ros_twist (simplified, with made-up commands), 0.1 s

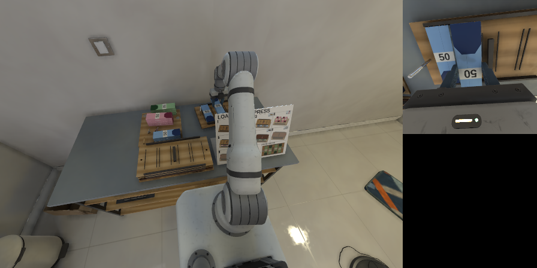R 702 -103 110, -1 0 -100, 9 -100 -1, 49. Base. Head -10 53. Camera -4 136 755, 59 -11 -80, -18 -98 0

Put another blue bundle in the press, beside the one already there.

twist: {linear: {x: 0.008, y: -0.014, z: -0.102}, angular: {x: 0.00, y: 0.00, z: 0.00}}
gripper: {position: 0.048}
cmd_vel: {linear: {x: 0.000, y: 0.000}, angular: {z: 0.00}}
head: {pan: 0.00, tilt: 0.00}
